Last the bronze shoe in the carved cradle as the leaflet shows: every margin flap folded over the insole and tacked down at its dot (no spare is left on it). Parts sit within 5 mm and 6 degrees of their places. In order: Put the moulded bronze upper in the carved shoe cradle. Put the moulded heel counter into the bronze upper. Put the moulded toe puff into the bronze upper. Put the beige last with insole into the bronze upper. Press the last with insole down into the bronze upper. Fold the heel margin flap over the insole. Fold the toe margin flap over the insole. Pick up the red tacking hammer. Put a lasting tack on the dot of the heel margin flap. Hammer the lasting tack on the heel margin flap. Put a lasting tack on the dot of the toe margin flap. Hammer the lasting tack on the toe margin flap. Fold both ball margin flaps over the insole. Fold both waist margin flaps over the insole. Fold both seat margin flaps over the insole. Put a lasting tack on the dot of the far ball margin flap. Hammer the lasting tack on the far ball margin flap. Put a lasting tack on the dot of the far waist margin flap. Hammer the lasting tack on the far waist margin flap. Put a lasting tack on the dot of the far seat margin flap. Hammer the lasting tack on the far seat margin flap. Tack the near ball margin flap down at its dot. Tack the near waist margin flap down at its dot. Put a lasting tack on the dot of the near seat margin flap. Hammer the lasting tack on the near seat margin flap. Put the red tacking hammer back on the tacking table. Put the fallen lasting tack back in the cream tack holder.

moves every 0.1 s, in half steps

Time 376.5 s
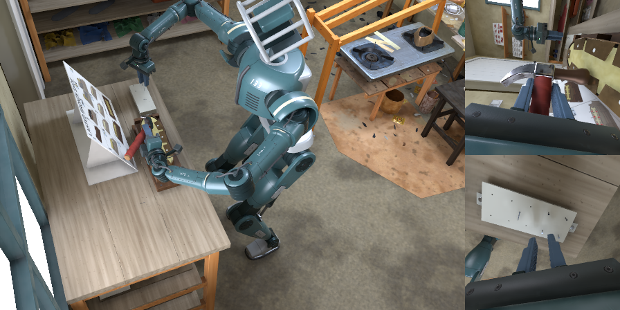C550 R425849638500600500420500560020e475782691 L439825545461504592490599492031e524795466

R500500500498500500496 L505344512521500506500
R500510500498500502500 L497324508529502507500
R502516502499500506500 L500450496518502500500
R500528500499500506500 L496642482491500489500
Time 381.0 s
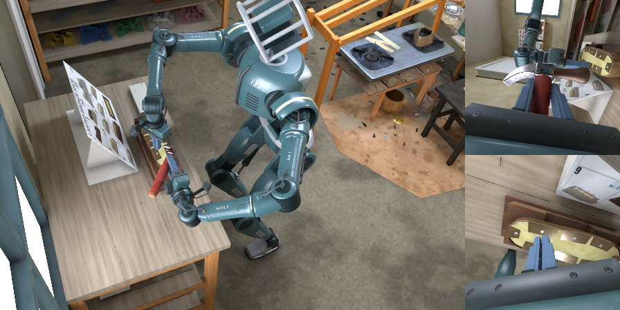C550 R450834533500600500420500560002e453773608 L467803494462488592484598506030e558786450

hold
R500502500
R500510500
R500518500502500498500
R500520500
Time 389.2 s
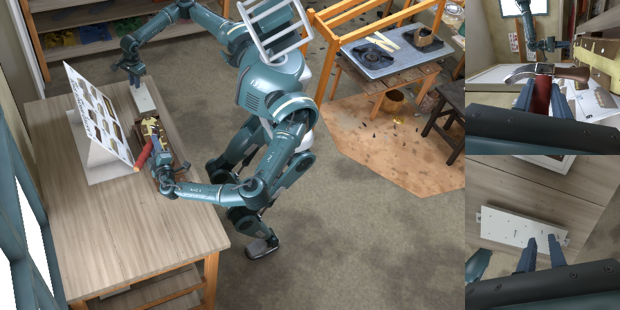C550 R415850634500600500420500560021e469781685 L448813529463490592471596499030e536797459

L484326520521502508500
L493476507502502496500
L504656483479498486500
L522738476466498483500
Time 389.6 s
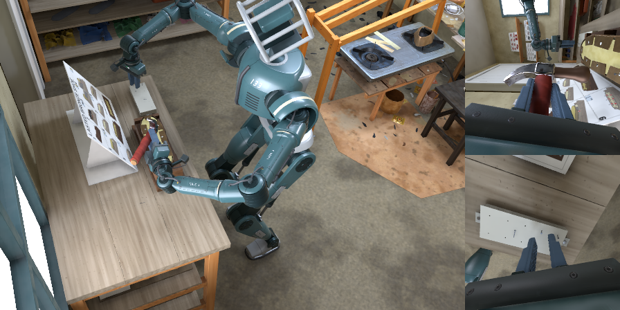C550 R415850634500600500420500560021e469781685 L448821529462497593476597493030e535793459

L508544497496500498500
L486340519519502508500
L480326522519502508500e493442495
L499456508502502498500
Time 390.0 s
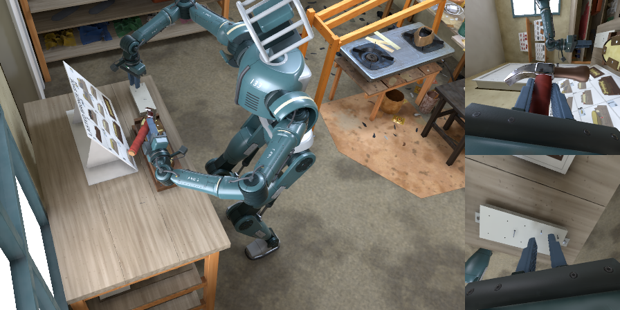C550 R415850634500600500420500560021e469782685 L446801532463486592472596504029e535791459

L513644487477500486500
L522732476464498483500
L506544495496500496500
R500502502500500500495 L484342518521500506500
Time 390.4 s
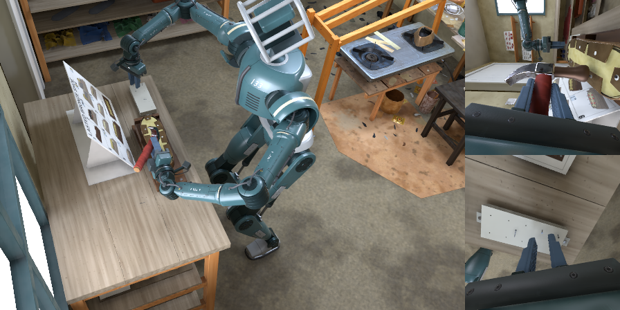C550 R415850634500600500420500560021e469781685 L447817530462493592477597498029e535796459

R500512502500500500500 L476328520520500504500
R502516502498500504500 L492456505503502492500
R502526500497500506500 L508642483480500484500e493522507
R502532498497500506500 L520732474466498483500e491548511
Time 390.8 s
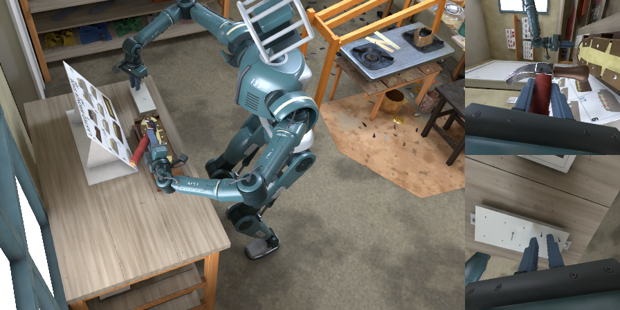C550 R416854634496600498420498560016e470782686 L446823529462500592484598493030e534792459

R502530500 L506544495496500496500
R500520500 L490346517519500506500
R498512500 L490346503517502510500
L512464479
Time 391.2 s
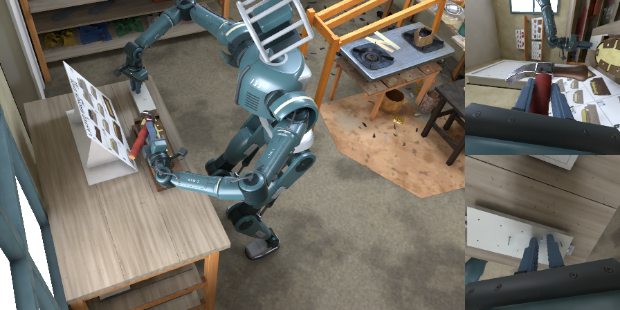C550 R416858634496600498420498560016e470784686 L446805530462489592479598504029e535791459

R500500498 L512520475
hold
L500498502
L500498502
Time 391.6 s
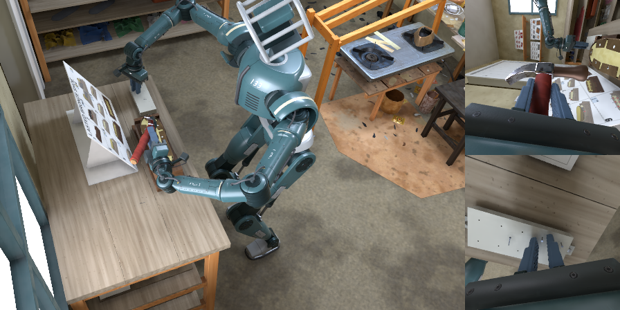C550 R416858634496600498420498560016e470784685 L447807527463489592479598503029e536791458

hold
hold
L493474515502500504500
L487454527503500508500
L492466521501500508500
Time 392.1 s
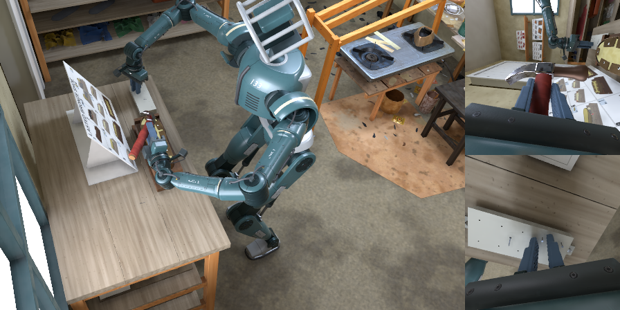C550 R416858634496600498420498560016e470784685 L445802530463487592476597504029e535790459

L500514504496500502500
L513646485479500490500
R500500500 L522732478466500485500
L506544495496500496500e498510502
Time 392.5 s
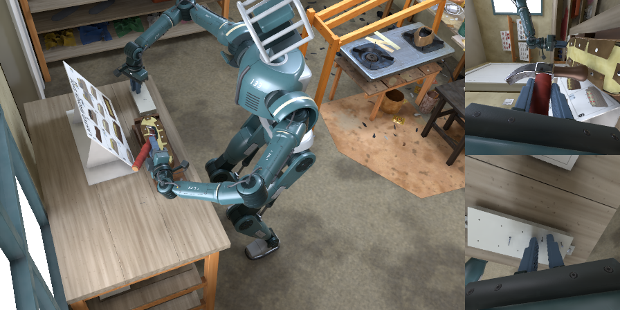C550 R416858634496600498420498560016e470784685 L447825528463498593479598494032e534797460

L487342513521500508500e507448489
L492342501521500512500e513458487
L514468475509500505500e519498490
L513522471504500502500
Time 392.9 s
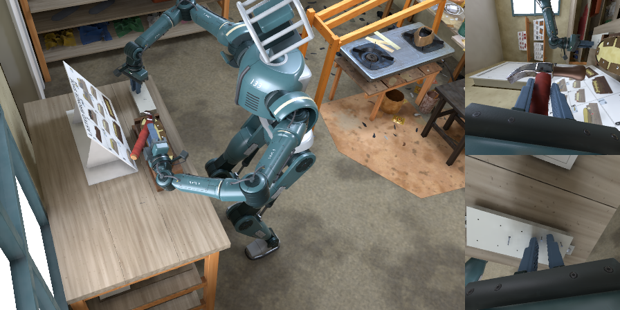C550 R416858634496600498420498560016e470784686 L447805527463486592475597505029e536792458

hold
hold
hold
R500492500
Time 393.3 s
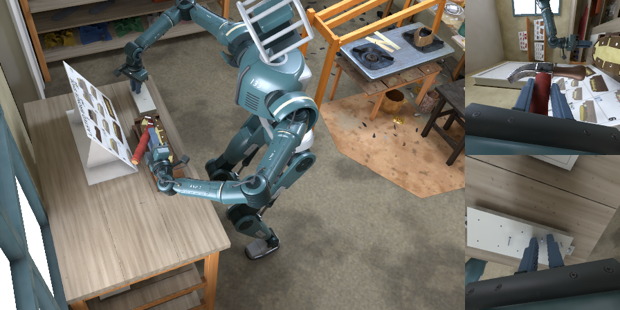C550 R416858634496600498420498560016e470784686 L447807526463485592474596505029e537793458

R502482500500500502532 L500500500
R502462500
R504444496500500500500
R510432477500496500500
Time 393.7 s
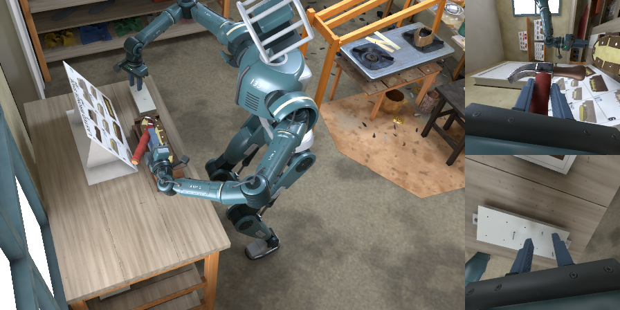C550 R416850633495600498420497560038e471782687 L447807526463485592474596505029e537793458

R516430456500494500500 L500498500
R522432434502490498500
R524436419502488498500e468468461
R524438415500486500500e468468457
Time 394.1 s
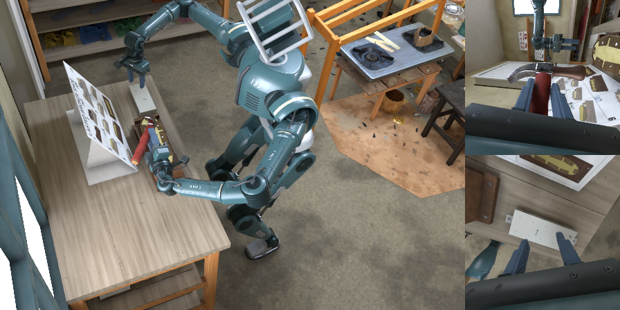C550 R421835620496600498416497554048e467777682 L447807526463485592474596506029e537793458

R526436417500486500500
R526436417502488498500
R526436415502488498500
R526438413500488500500
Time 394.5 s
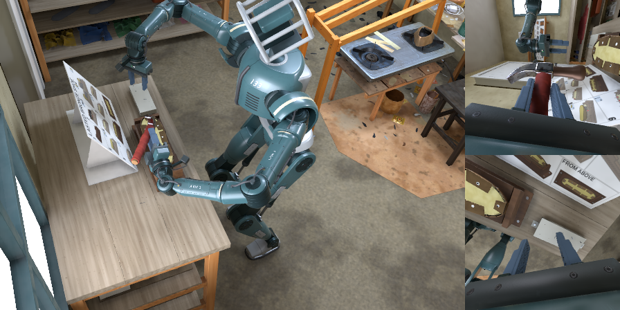C550 R426821601496600499411497545048e459771670 L447807526463485592474596506029e537793458

R524438415500486500500
R524436417500486498500e479458428
R526438417500488498500
R526438415500488500500
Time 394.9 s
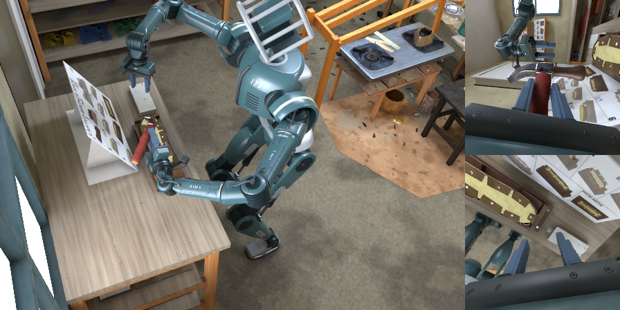C550 R432807582497600499407498536048e455762654 L447807526463485592474596506029e537793458

R524436415502486500500
R524436415502486500500
R526440415500488500500
R530450413500490500500
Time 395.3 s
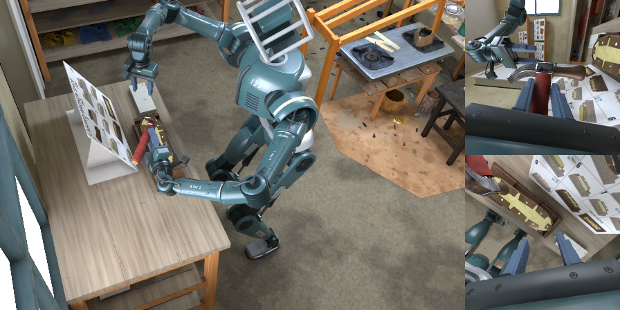C550 R437793563497600500404498526048e454755635 L447807526463485592474596506029e537793458

R531462410500492500500
R535480408
R537496410e522486415
R533502426
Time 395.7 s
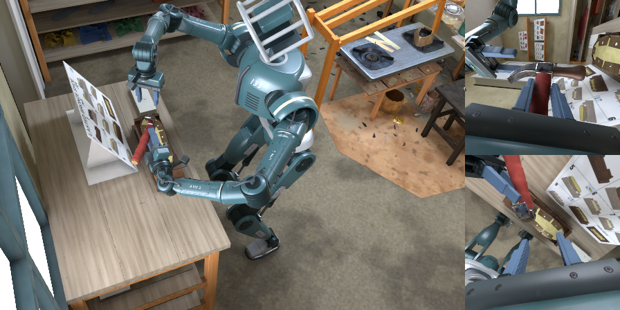C550 R445788543498600500403498523048e458750615 L447807526463485592474596506029e537793458

R523500449
R510500475
hold
R500500500
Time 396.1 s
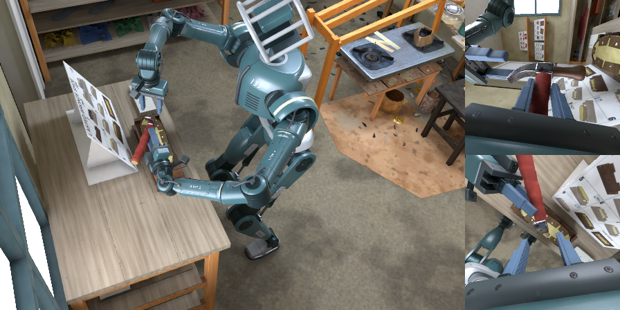C550 R448788536498600500403498523048e460750608 L447807526463485592474596506029e537793458

hold
R500502500
R500516500498500500500
R500534502
R498554504496500498500
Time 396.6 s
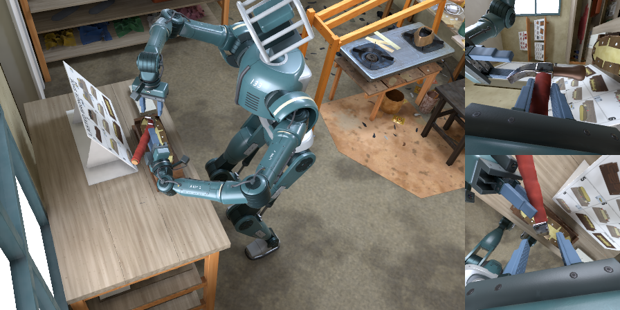C550 R448792536497600499403498523048e459752609 L447807526463485592474596505029e537793458

R498568502494500497500
R498566502
R500552500
R502536500
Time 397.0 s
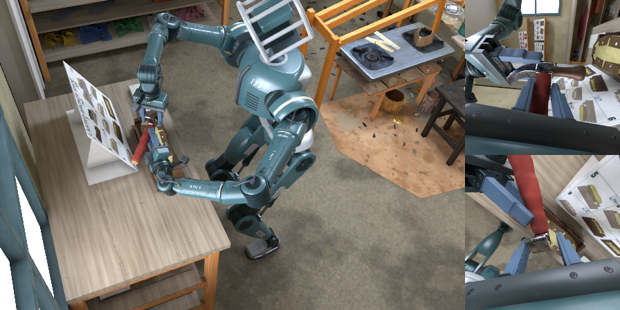C550 R448805536499600496403500523048e455758613 L447807526463485592474596505029e537793458

R500524500
hold
R500502500
R502500500500500500460
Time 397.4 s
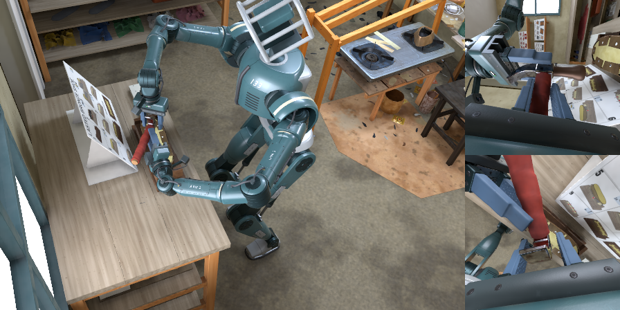C550 R448808536499600496403500523048e454760613 L447807526463485592474596505029e537793458

R502500500500500500460
R500500500500500500460
R500498500500500500465
hold
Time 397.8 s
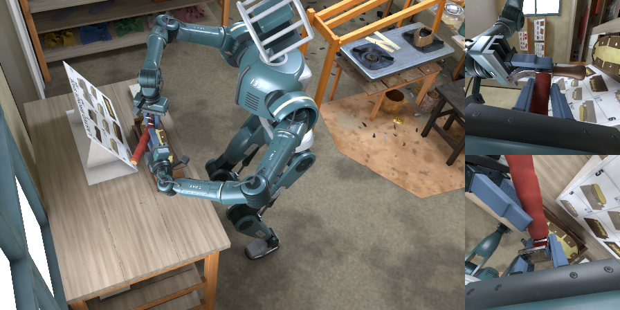C550 R448808536499600496403500523025e454760613 L447807526463485592474596506029e537793458

hold
hold
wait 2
L500500500500500500513
hold
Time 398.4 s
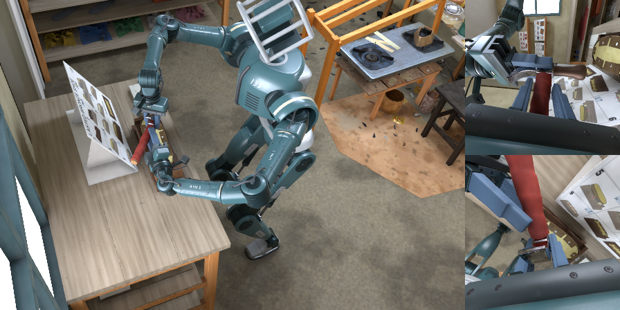C550 R448809536499600496403500523025e454760613 L447807526463485592474596506039e537793458

hold
hold
R500498500 L500500502500498498500
L497500506497494490500
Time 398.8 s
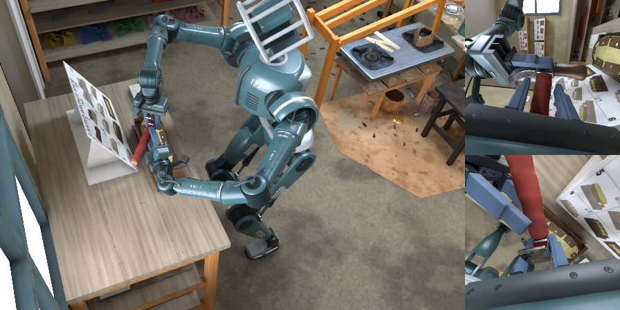C550 R448809536499600497403500523025e454760613 L447807526462486591476597505042e537793458

L495498509494488482500
L495496511494486479500
L495496511494486479500
L493498513492486479500
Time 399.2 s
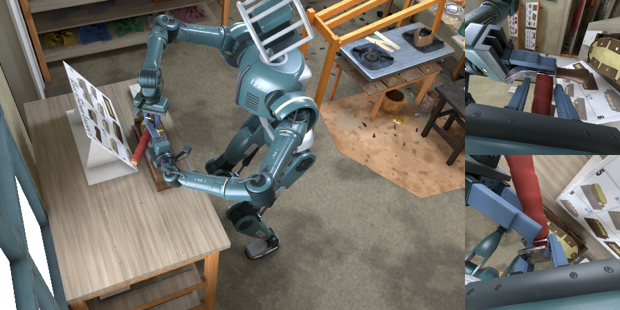C550 R448809536499600496403500523025e454760613 L446806529451497587491600499042e540788456

L493498511494486479500
L497498506497492486500
hold
hold
hold
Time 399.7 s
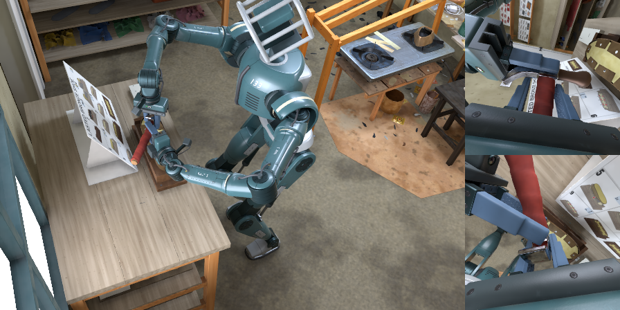C550 R448809536499600496403500523025e454760613 L445806530447503585500600496042e541784456

L500500500500500500460
L500500500500500500460
L500498500500500500462
hold
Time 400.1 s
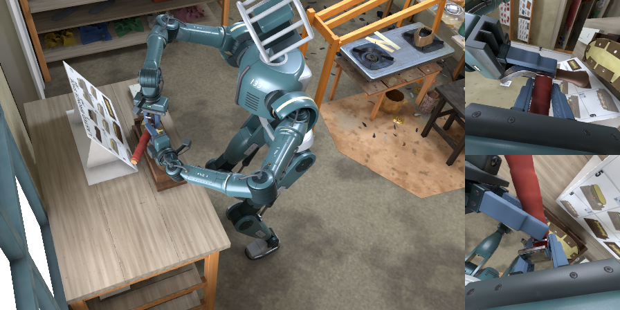C550 R448808536499600495403500523025e454760613 L445806530447503585500600496031e541784456

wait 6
L500496502
hold
hold
R500500500500500500500
hold
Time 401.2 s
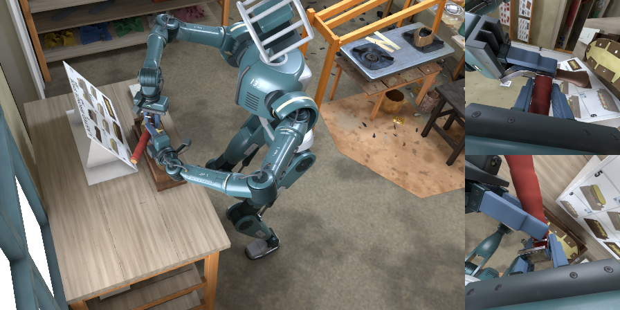C550 R448808536499600495403500523025e454760613 L445806530447503585500600496031e541784456

hold
L502498502
R500502500500500500521
hold
hold
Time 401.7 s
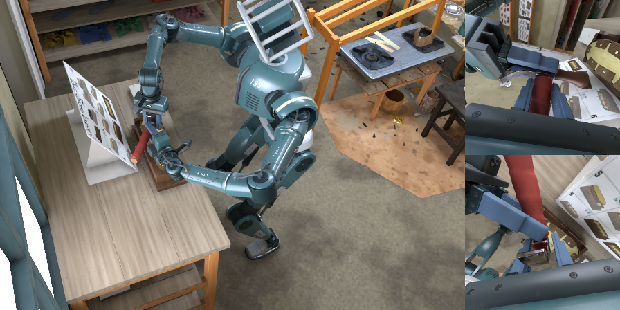C550 R448808536499600495403500523038e454760614 L445806530447503585500600496031e541783456

hold
hold
hold
hold
R502488500502500500500
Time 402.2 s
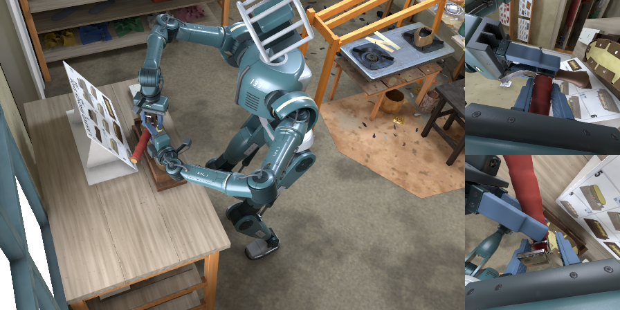C550 R448808536499600495403500523046e454760613 L445806530447503585500600496031e541783456

R502474502502500500474
R500450502
R498428504
R495428515502508500500
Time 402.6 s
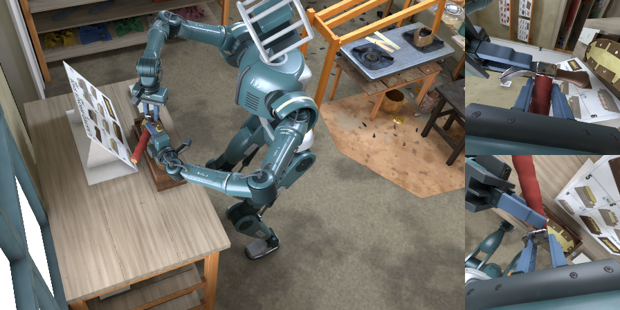C550 R448796537499600496403500524022e456755613 L445805530447503585499600496031e541783456

R489442531502520500500
R477458553502536500500
R469474571504548498500
R470504579506544497500
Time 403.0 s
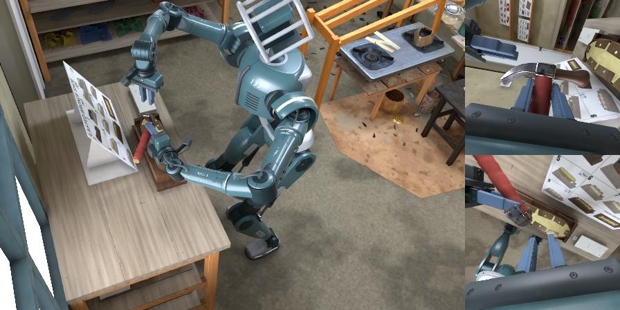C550 R443789549500600498413501550020e456751620 L445806530447504585500600496030e541783455

R470526583504532500500
R470546587502518500500
R471562589
R473568589
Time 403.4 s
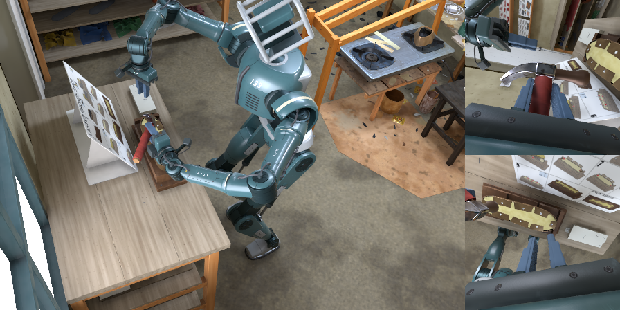C550 R436800569499600499420500560020e453756639 L445806530447504585500600496030e541783456

R473568589e502534586
R473568589e508534582
R473568591e512540577
R471568591e517538575
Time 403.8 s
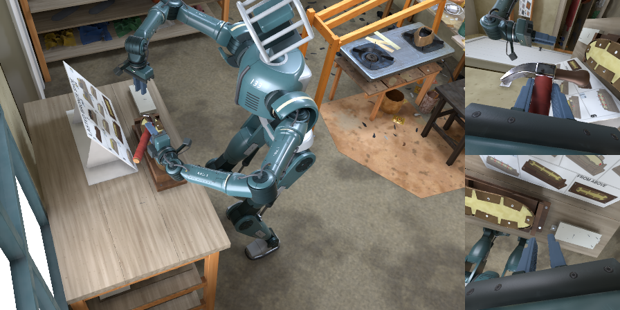C550 R430816589499600499420500559020e455765657 L445806530447504585500600496030e541783456

R471568589
R473568589500502500500
R473570589
R471568589
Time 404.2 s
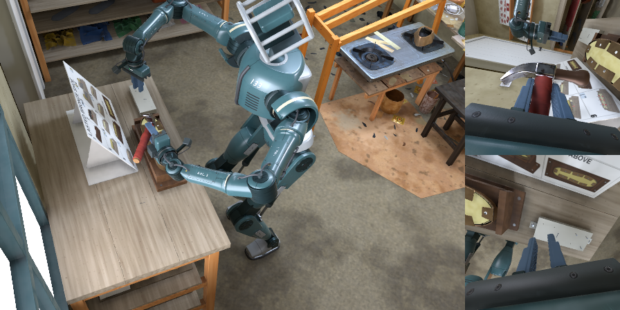C550 R423831609500600499420500560020e460773672 L445806530447504585500600496030e541783456

R471568589
R473566589
R472566587
R477556573
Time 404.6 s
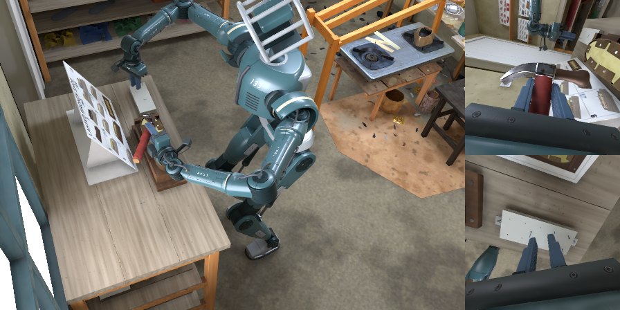C550 R417846628500600500420500560020e467780682 L445806530447504585500600496030e541783456

R483538552e514504515
R491520529
R497506510
hold
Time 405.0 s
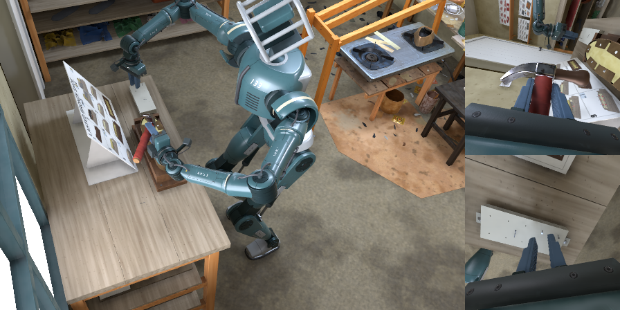C550 R415850634500600500420500560020e469781685 L445806530447503585500600496030e541783456

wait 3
R500498498
hold
hold
L508480501513518513500
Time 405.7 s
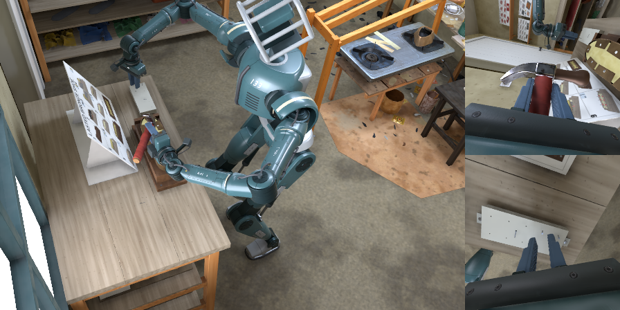C550 R415850633500600500420500560020e469781685 L445806530447503585500600496030e541783456

R500502500500500500496 L514466501526532522500
R500510500498498502500 L510476497519522514500
R502518500498498504500 L504514498502506504500
R504528502499500506500 L501644494479500492500
